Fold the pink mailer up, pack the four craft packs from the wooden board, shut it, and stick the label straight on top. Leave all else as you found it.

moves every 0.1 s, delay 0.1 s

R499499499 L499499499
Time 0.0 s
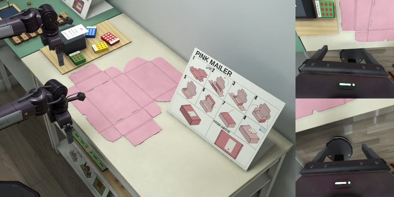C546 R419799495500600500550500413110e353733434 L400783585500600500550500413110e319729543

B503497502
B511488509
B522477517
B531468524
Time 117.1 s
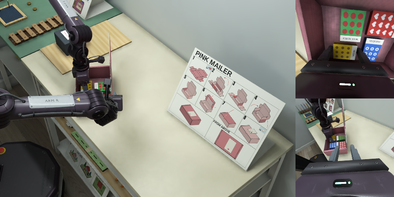C546 R462769515495550587600503504036e393703438 L431818571507600501510500400079e391715627

L500454502500501499500
L499452504499502499494e502479513
L501460511497506497500e495479523
L504473519494512494488e485483532
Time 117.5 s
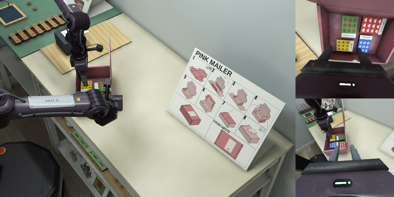C546 R462769515495550587600503504036e393703438 L431803571508600500509500400079e391707633

L505485524493514492500
L505492525493514492483
L505495524493515492500
L505494523492515492494
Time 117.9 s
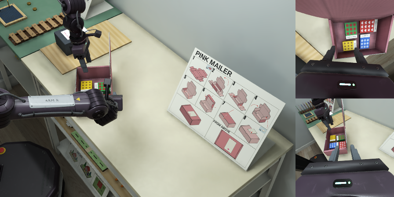C546 R462769515495550587600503504036e393703438 L433792581517598489488491401061e382702648

L505494524492515492500
L504494523493515492495
L504494523493514492500
L504494523493514492494
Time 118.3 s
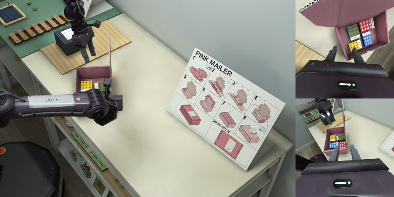C546 R462769515495550587600503504036e393703438 L436790591524593473465483408050e369699659

L504493523493515491500
L504493523492515491495
L503494523492515492500
L504493522493515492496
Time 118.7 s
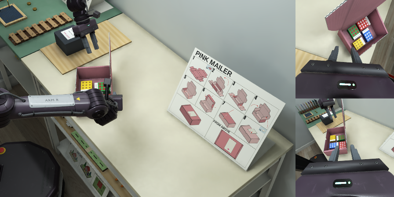C546 R462769515495550587600503504036e393703438 L438787601528586457443479421039e358696665

L506491518493514492500
L508489514493514492500
L510486510493515492500
L512485506493515492500
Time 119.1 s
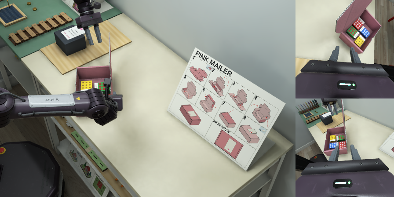C546 R462769515495550587600503504036e393703438 L441783610527577442424479438035e356695666

L513484503493514492500
L514483502493514492500e522497491
L514482502493515492500
L514482502493515492500
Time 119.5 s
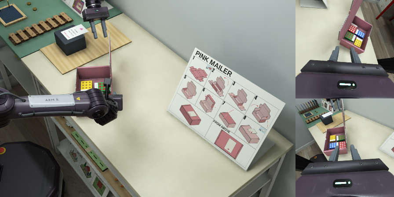C546 R462769515495550587600503504036e393703438 L447777612521567429410484459035e362694664

L513483502493514492500
L513484501493514492500
L512489494494513493500
L510494487495510494500
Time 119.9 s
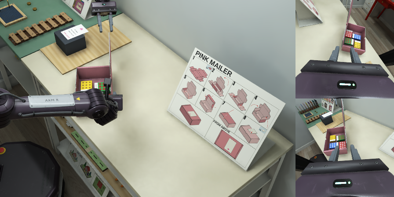C546 R462769515495550587600503504036e393703438 L454770613511556418402492481035e373693658

L505498489497506496500
hold
hold
hold
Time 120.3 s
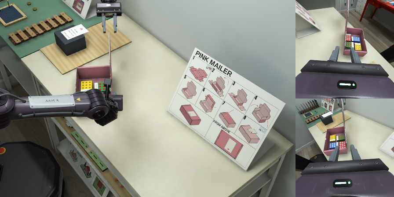C546 R462769515495550587600503504036e393703438 L457768610506552415400498492035e379693652

hold
hold
L499500498
hold
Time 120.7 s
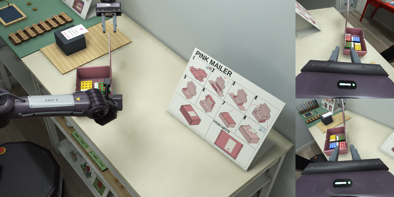C546 R462769515495550587600503504036e393703438 L457768610506552415400498492035e379693653

hold
L498499499
hold
hold
R501504509499501500497 L499504491500499500497
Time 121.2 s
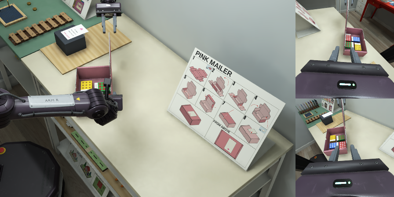C546 R462769515495550587600503504036e393703438 L457769609506552415400498492035e379693653

R503509519498502499500 L499510482
R502511522498502499500 L499512479500499500500
R500510519 L499511481
R499510518 L499510482500500500485
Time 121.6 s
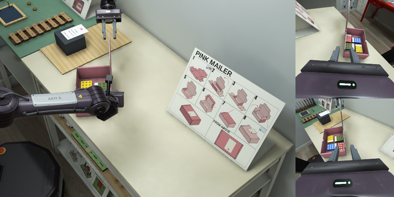C546 R463773522497552586600503502033e395705441 L457773602507552415401497490032e379696652

R498509516500500500485 L500509482
R498506510 L500505489
L499501496
L498499500
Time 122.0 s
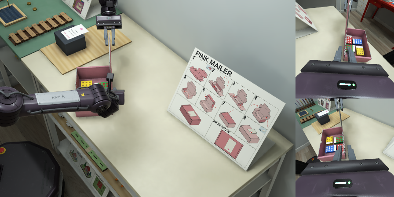C546 R463777528497552586600503502018e396708444 L458776597507552415400497491018e380699650

R498498499500501499482 L497499500500500500482
hold
R498499499500500500500
hold
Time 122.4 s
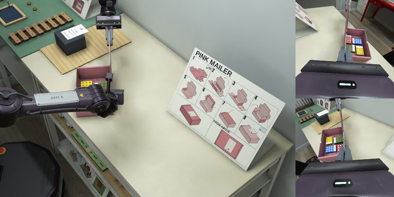C546 R463776528498552586600502501003e396709444 L457776597507552415400497491003e380700650

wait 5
L498498500
hold
hold
R497500500500507500505 L496499499500492500505
R495500500499515500500 L494499498500484500500
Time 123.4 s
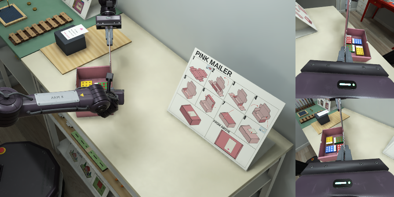C546 R463776528498552586600502501002e396709444 L457776597507552415400497490002e380699650

R492500500499518500500 L491499498500482500500
R493500501500518500500 L492499498500482500500
R494500501500518500500e481506486 L495499498500482500500
R495500501500518500500 L496499497500482500500
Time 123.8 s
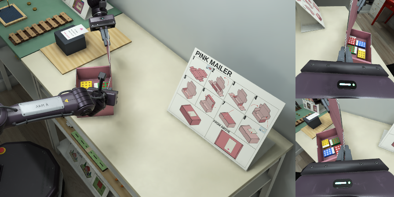C546 R461776528515553584598502481003e385713435 L455776596525553419405498469002e365703660

R495500502500517500500 L496499497500481500500
R495500502500517500500 L495499496500481500500
R495500503500517500500 L495499496500482500500
R495500503500517501500 L496499496500483500500
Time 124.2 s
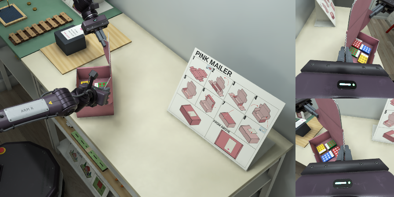C546 R459776529540553575588501452003e377715429 L453776595549553431420498441003e353704665

R495500503500517501500 L496499495500482500500
R496500503500517500500 L496499495501482500500
R496500504500517500500 L496499495501483500500e499502500
R496499504500517500500 L497499495500483500500
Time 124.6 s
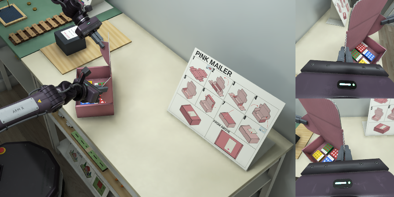C546 R458776530556553563574502433003e373718428 L452776594565553446437498423003e348705667

R497499504500517500500 L498499495500483500500
R497500505500516500500e503513512 L498500494500482500500
R497499505500516500500e505513514 L497500494500482500500
R497499505500517500500 L497499494500483500500
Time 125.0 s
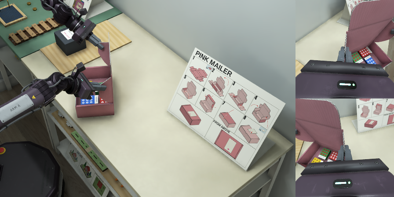C546 R457776531571554546554501416003e372724432 L451776592577554466460499409003e348708666

R497499505500517499500 L498499494501483499500
R498500505500517499500 L499499494501483499500
R498500505500516500500 L499500494500483500500
R499499505499516500500 L499500494500483500500
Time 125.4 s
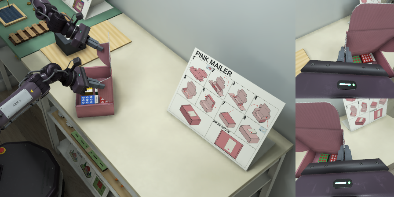C546 R456776534581554522526501403003e375731441 L450776590584554492490500401003e352715661

R499499505499517500500 L499500494500482500500
R497500505500516499500 L498500494500484499500e528514476
R491504503501509496500e527491526 L491503494500490495500e528503482
R484507500502502492500 L484507496500497492500e520501486
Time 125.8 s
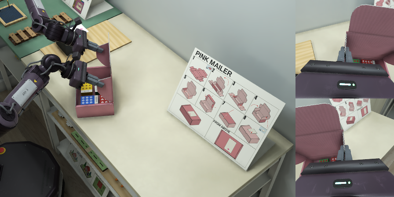C546 R455776535584554503504500400003e385733455 L450776588583554512514500401003e361723652

R479511498502500492500 L480510496500501492500e511505488
R479513499502500493505 L479512497499501492500
R481514499502500494500e480523507 L481513497499501493505
R482515499502499495500e467530499 L482515497499501495500e487519492
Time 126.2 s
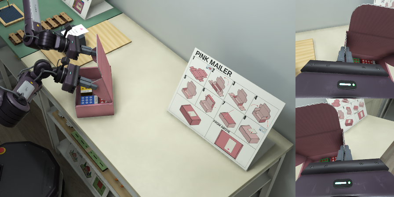C546 R448780535590543500499503400003e391731463 L443780587589543516519497402003e367725646

R483517498502498496500e472523496 L483517497498501496500e480521495
R484518498502499496500e479515498 L484519497498501496500e480518496
R487520499502499497500e480513499 L486520498498502497500e481514497
R489521499502498498500e479512498 L488521498498502498500e481512498
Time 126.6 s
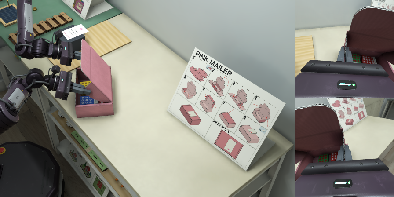C546 R441787535593536503501506400003e379742462 L436786586592536515518494402003e361734643

R490522499501498498500e480511498 L490522498498502498500e482512497
R492520499501498499500e482510500 L492521499498502498500e484510497
R496513500501499500500e489506500 L495514499499502499500e490505499
R499505500
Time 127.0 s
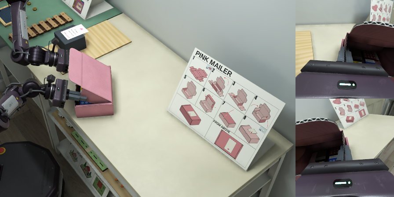C546 R436795534595532506503509400003e371747462 L432795586594532512516492402003e353739641

hold
R500500500
R500500500500500500512
hold
hold
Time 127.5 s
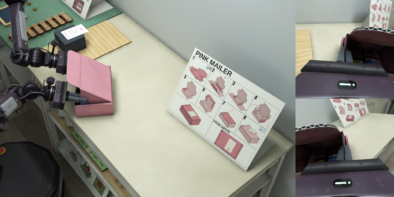C546 R436797534595532506503509400003e370747462 L431796586594532512515492402003e352740640

hold
R498499500
R487495500e488504497
R476491499500499500500e476508493
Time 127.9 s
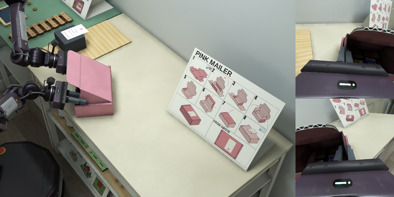C546 R436797534595532506503509400015e369747462 L431796586594532512515492402003e352740641

R472490494498496498500e472506485
R475490489497493494503e475500478
R484492486496489492500e482493472
R493495485496487491500e489487469
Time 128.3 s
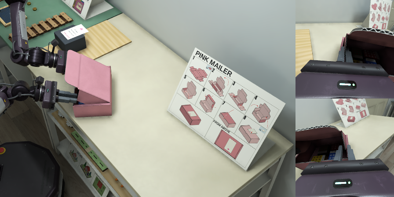C546 R426793532595529511509506401015e359749456 L431797586594532511515491401003e352739641

R497497485496486490500e492484470
R498497487495485490500e494483472
R497496489495485490500
R498495491495486490503
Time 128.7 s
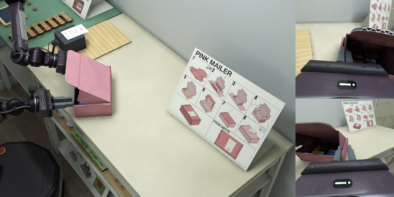C546 R424791526594517529530497405018e354743443 L431797586594532511515491401003e352739641

R499494494495486491500
R500493496495485491500
R499493498495485491500
R500492499495486490500
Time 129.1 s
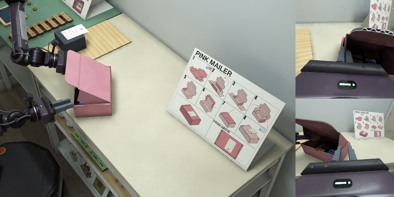C546 R423789523587507548549484414021e357735435 L431797586594532511515491401003e352739641

R500492500495486490500
R500492500495486491503
R500491501495486491500
R500491501495485490504
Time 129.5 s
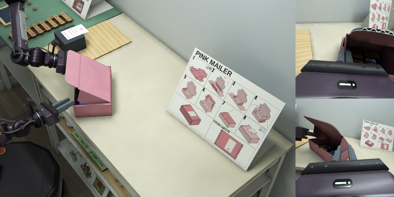C546 R424786523577500564561472426021e360729430 L431797585594532511515491401003e352739641

R500492501495485490500
R500492501495486491500
R499492501495486491500
R499491501495486490500e513486497
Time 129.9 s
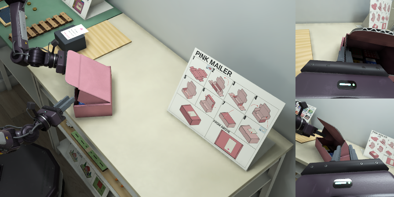C546 R424782523559496581571455446025e364723427 L431797585594532511515491401003e352739641

R499492500495486490500
R499492500495485491503
R499492501495485491500
R499493501495486490500
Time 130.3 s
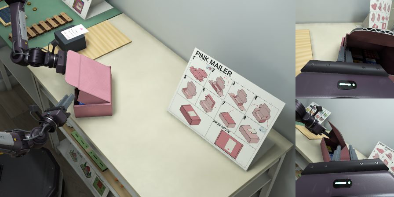C546 R424779523539495592574442466025e369718426 L431797585594532511515491401003e352739641

R499493500495486490500
R499493500495485491500
R499493499494486491500
R498493501495486491500
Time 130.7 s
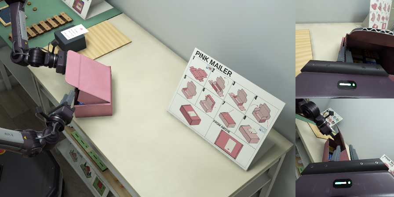C546 R424776523518498598569429486028e374712426 L431797585594532511515491401003e352739641

R498494506495487491503
R498495512496488492500
R499497509497493496500
R499499504
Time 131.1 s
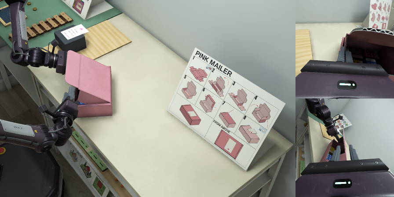C546 R423774525498504600560420504028e380707427 L431797585594532511515491401003e352739641

hold
hold
hold
hold
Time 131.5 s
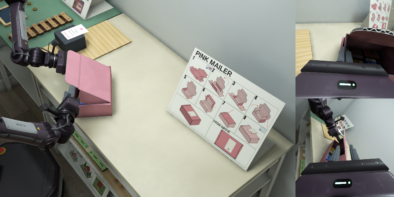C546 R423774526497505600560420506031e381707428 L431797585594532511515491401003e352739641

hold
hold
R499499502
hold
R500499501
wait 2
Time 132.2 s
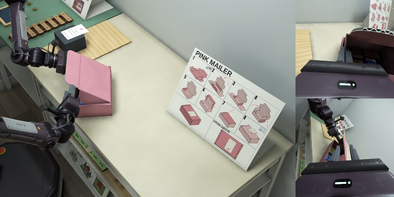C546 R424774527497505600560420506031e381707428 L431797585594532511515491401003e352739641

R495501511500501499496
R492501522500502499487
R494501527
R497501525500501500500
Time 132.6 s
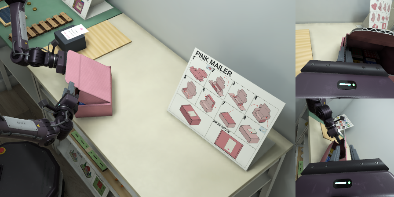C546 R422774533498505600559420505031e382708429 L431797585594532511515491401003e352739641

R499500515
R499500505
hold
R499499500500500500482
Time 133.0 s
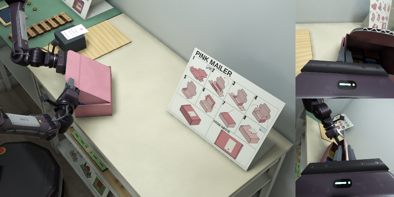C546 R422774538499505600559420505018e384710432 L431797585594532511515491401003e352739641

R499499500
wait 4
L499500500500500500512
hold
hold
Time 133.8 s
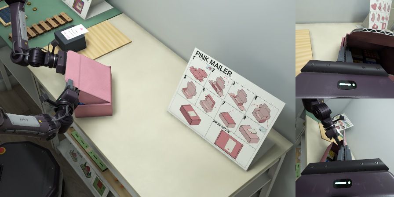C546 R422774538499505600559419505002e384710431 L431797585594532511514492401003e352739641

hold
hold
L500499500
L493497500e494502501
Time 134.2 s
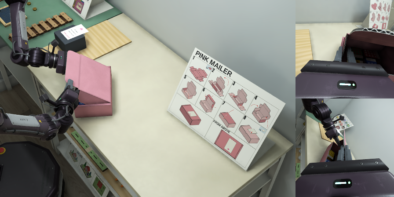C546 R422774538499505600559419505002e384710431 L431797585594532511514492401015e352739641

L481493498e482505503
Re504499503 L472490502499501502496e473501510
L471487510497502506500e470490522
L478488519496503509492e476474534
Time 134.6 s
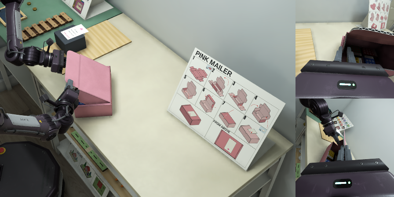C546 R422774538499505600559419505002e384709432 L425794585594534510514491401015e345740643

L489490526495505512500
L499492525493506515487
L507492518493506516500
L513491510494505515500
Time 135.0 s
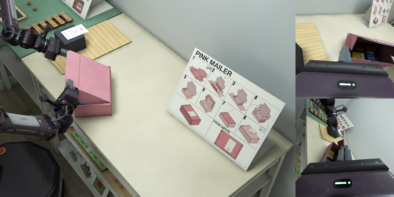C546 R422774538499505600559419505002e384709432 L419790595586550501510485402000e338724659

L517491504494505514500
L519492501494505514500
L519492501495505515500
L520491502494505515500
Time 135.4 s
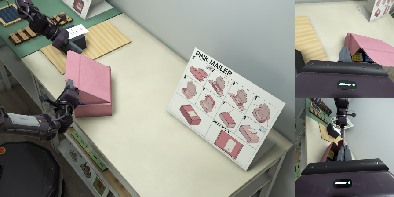C546 R422774538499505600559419505002e384709432 L426786597574567489506478403000e339708667

L522491502494505516500
L522491500494505517500
L522490496494505517500
L520491489493505516500
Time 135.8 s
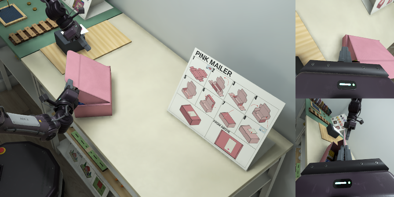C546 R422774538499505600559419505002e384709432 L434783597558579479504472404000e346706667

L516496474494505515500
L513501460495505514500e547515472
L511504452495505513500e548512467
L510505450495505512500
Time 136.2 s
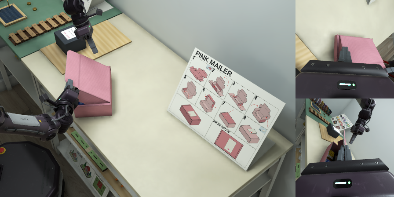C546 R422774538499505600559419505002e384709432 L443781587534588466505463407000e363711658

L509506449495504512500
L508506450496504512500
L506506455496503510500
L502507462497502507500
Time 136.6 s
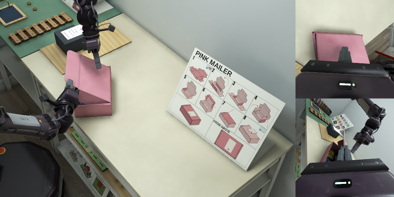C546 R422774538499505600559419505002e384709432 L448784565514590458506457410000e381716641

L498508471
L496508479499501501500
L494509484
L494508486
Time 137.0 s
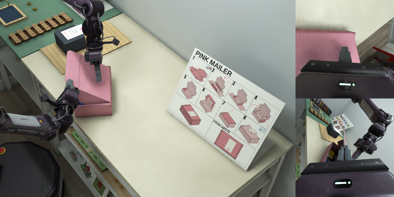C546 R422774538499505600559419505002e384709432 L448788551507589455507455411000e387718630

L496504491
hold
hold
hold
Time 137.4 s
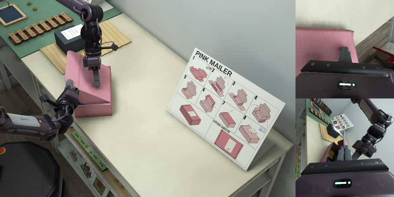C546 R422774538499505600559420505002e384709432 L447790547507589455507455411000e388720628

hold
hold
L499500501
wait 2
R498502500501500492500
R496505500501500484500
R495507500501500482500 L498500501
R496507500501500482500 L498500501
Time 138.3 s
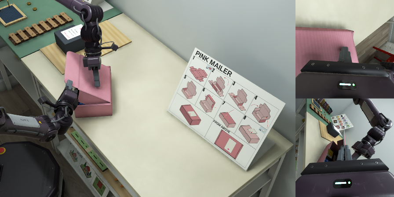C546 R421775538499504600549413504002e384710432 L447790547507589455507454411000e387720628

R497506501501501481500
R497506501501501481500 L499500501
R497506501502500481500
R497506500502500481500 L498500501
